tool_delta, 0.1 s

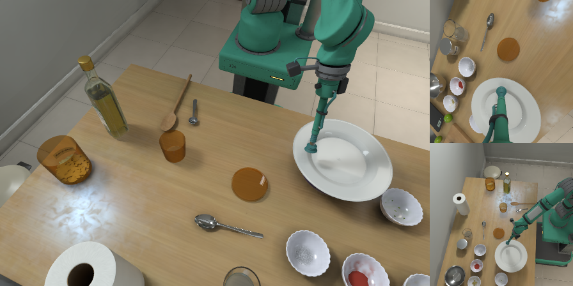R 269 563 366, 4 94 -33, -34 32 88, 40. Camera 698, 2 83 56, 100 -2 0

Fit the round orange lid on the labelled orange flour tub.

R544514509511507510500
